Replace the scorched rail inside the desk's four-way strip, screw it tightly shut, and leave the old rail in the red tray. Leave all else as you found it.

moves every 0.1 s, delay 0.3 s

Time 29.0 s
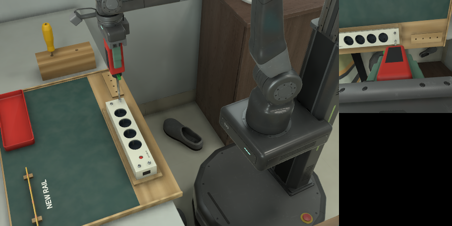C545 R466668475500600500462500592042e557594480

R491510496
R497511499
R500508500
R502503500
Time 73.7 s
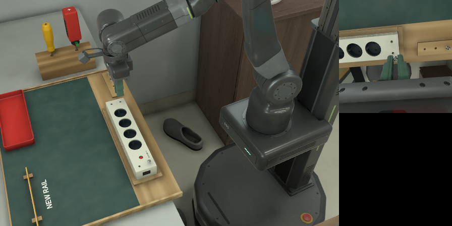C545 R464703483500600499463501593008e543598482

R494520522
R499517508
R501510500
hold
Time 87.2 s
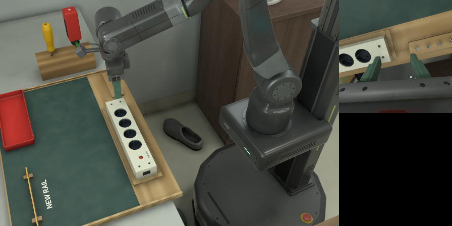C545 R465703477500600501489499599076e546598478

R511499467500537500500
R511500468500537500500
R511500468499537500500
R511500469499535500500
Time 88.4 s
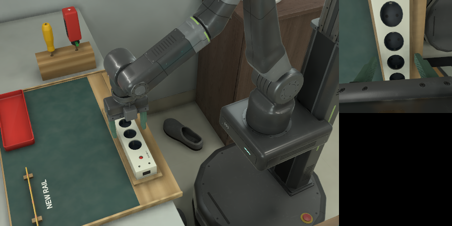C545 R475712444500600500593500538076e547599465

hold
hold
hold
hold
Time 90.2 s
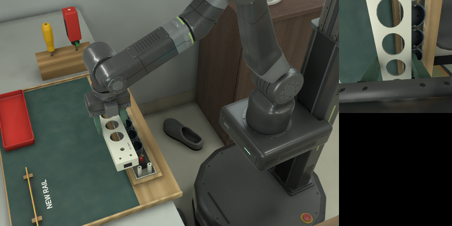C545 R457703439501600500593499538058e535606461

R478528494
R491527497
R498520499500500501500
R501509500
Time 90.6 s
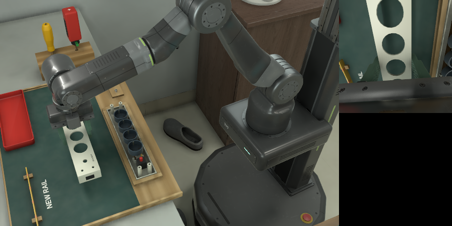C545 R439708434501600500593499538058e522617456

R501503500500500500514
hold
hold
hold
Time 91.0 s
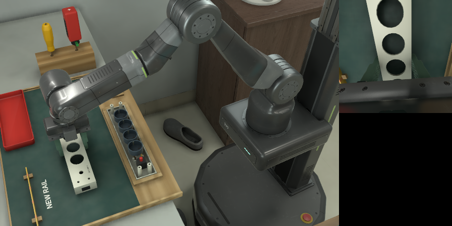C545 R436717433500600500593500538058e518621455

hold
hold
hold
hold
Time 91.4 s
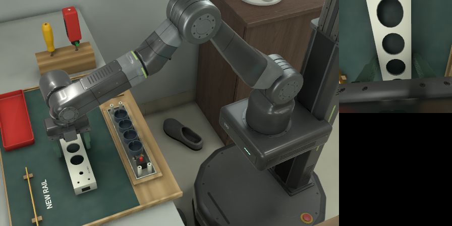C545 R436717433500600500593500538072e518621455

R501491501
R502481501
R504471504
R509468509500500500484
R521477520
R534490532
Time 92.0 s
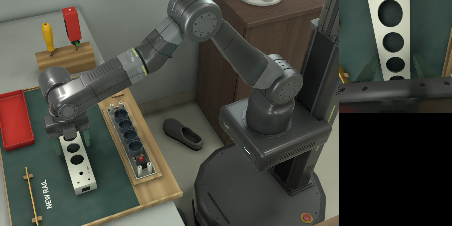C545 R436712434500600500593499538072e520618456

R542496541
R545498544
R544499543500500500500
R539500537
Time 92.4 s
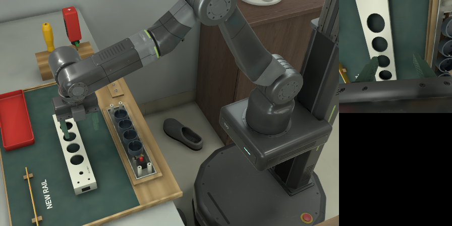C545 R445704442500600500593500538067e528610461

R527506526
R515513514
R506517506
R502516502
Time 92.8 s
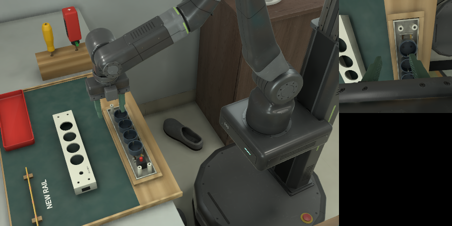C545 R465704461500600500593501538056e545599473

R501514500
R501511500
R501506500
R501501500500500500477
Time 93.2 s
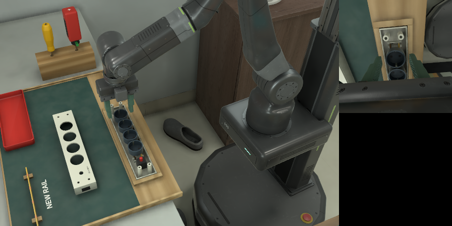C545 R467711463500600500593500538056e542600472

hold
hold
hold
hold
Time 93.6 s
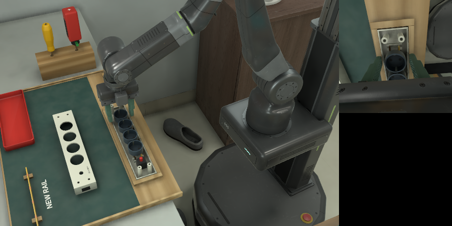C545 R467714463500600500593500538056e541600472

hold
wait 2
R501494500
R501488500
R501483500
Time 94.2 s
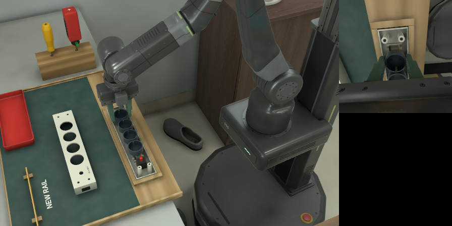C545 R467714463500600500593500538041e541600472

R500482500
R498482499
R494483497
R481490491
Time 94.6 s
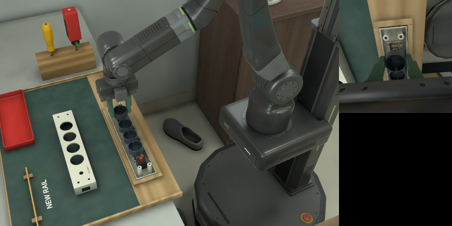C545 R467708463500600500593500538041e544599473

R467499486
R460506483
R463507484
R477510490
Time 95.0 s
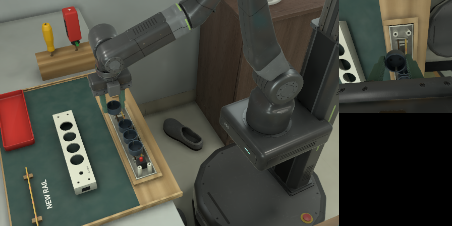C545 R461703460500600500593500538041e543599472

R491512496
R499512499
R501512500
R501512500
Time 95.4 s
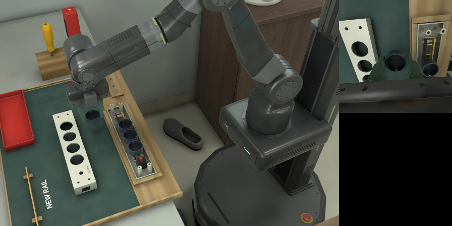C545 R448708455500600500593499538041e529608467

R501511501
R501510501
R501509500
R501505500
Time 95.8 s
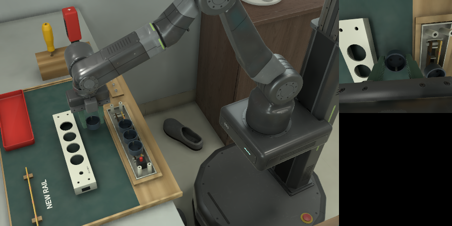C545 R448714455500600500593500538041e527609466

R501501500500500500513
hold
hold
hold
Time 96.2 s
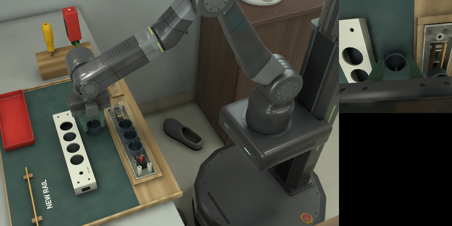C545 R448716455500600500593500538041e526610466

hold
hold
R500492500
R501483500
R505475500
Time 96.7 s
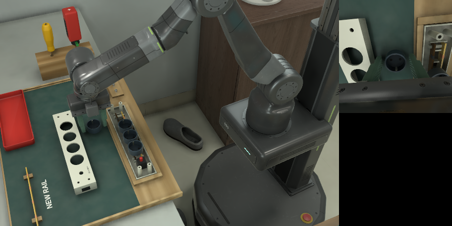C545 R448716455500600500593500538054e526610466

R513472499500500500503
R528478498
R542489497
R546496496
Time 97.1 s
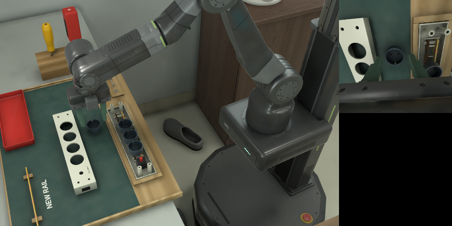C545 R450707455500600500593500538054e532606467

R542500497
R529507498500500500500
R515514499
R505516499
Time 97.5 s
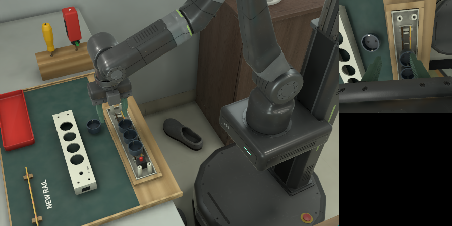C545 R466704453500600500593500538057e543600469

R502515500
R501512500
R501510501
R500506501
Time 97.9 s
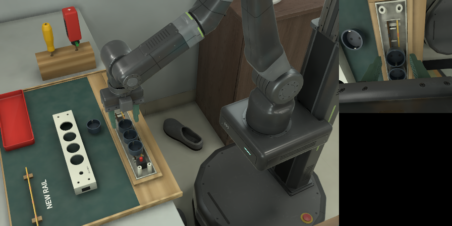C545 R471711453500600500593500538057e546599469

hold
R501499500
R501499500500500500476
hold
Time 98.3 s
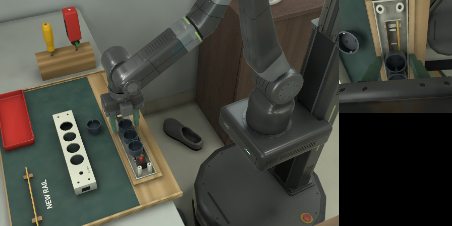C545 R471714453500600500593500538057e544600468

hold
hold
hold
hold
hold
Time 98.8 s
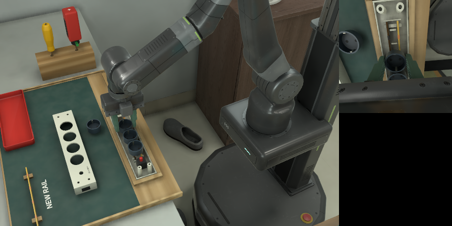C545 R471714453500600500593500538041e544600468

hold
R501493500
R501487500
R501484500
R500483500
R499482499
R494483498
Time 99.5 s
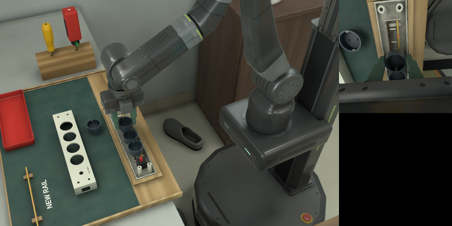C545 R471710453500600500593500538041e545599469

R480490492
R467499486
R461505483
R463507484
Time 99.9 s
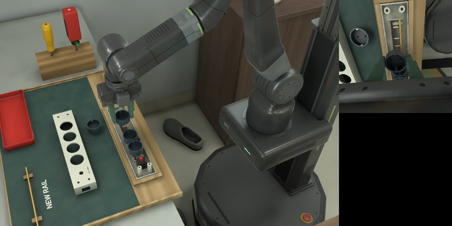C545 R469703452500600500593500538041e548598470

R476510490
R491513496
R499512499
R501512500
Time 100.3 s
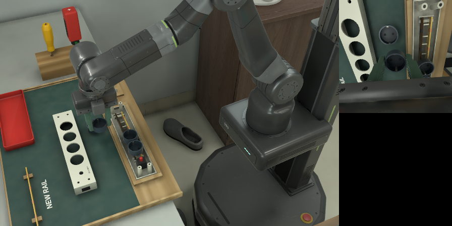C545 R452707445501600500593499538041e533607463

R501512500
R501511500
R501510500
R501509500
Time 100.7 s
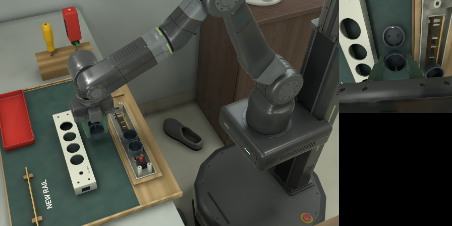C545 R452712445500600500593500538041e531608462

R501505500
R501501501500500500513
hold
hold
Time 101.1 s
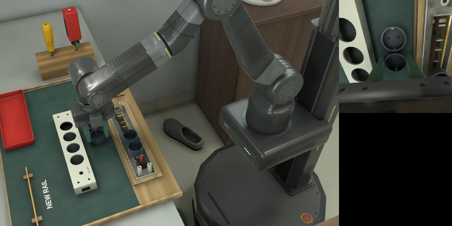C545 R452716444500600500593500538041e529610462

hold
hold
hold
hold
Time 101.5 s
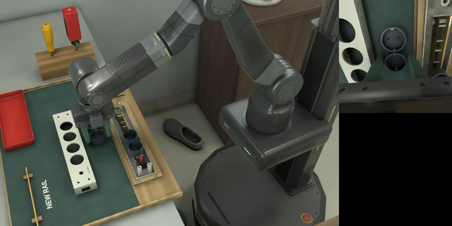C545 R452716445500600500593500538054e529610462

hold
R501492500
R501484500
R505475500
R512472499500500500503
R528478498
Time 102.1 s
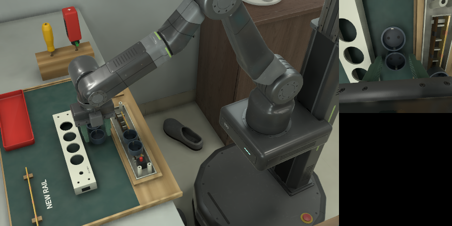C545 R452714445500600500593500538054e530609462

R542489497
R546496497
R542500497
R529507498500500500500
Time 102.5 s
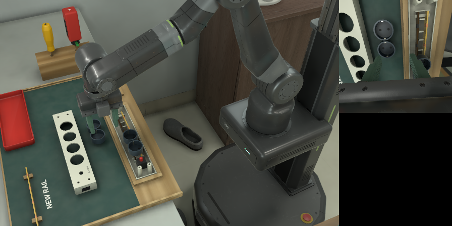C545 R460705444500600500593500538057e538604464

R514514499
R505516499
R502515500
R501512501
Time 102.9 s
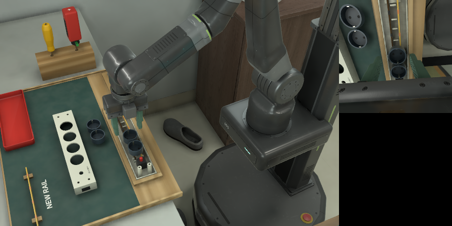C545 R475706442500600500593500538057e549598466

R500510501
R501506500
R501502500
hold
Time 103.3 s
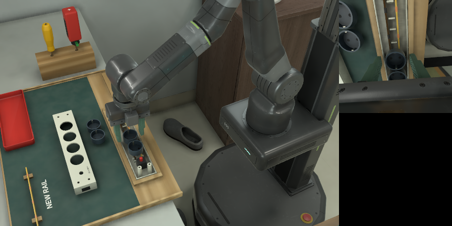C545 R476713442500600500593500538057e547599464

R500499501500500500476
hold
R501499500
hold
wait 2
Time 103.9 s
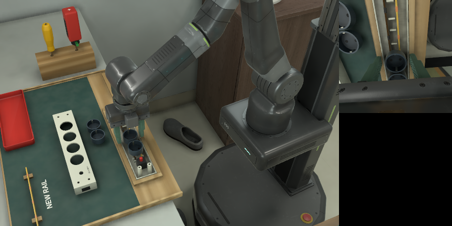C545 R476714442500600500593500538057e546600464

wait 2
R501493501500500500490
R501487501
R501484500
R500483500
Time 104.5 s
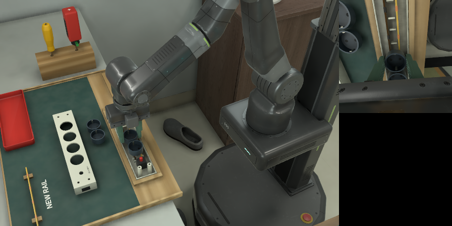C545 R476713442500600500593500538041e547599465

R498482499
R494483498
R480491492
R466499486
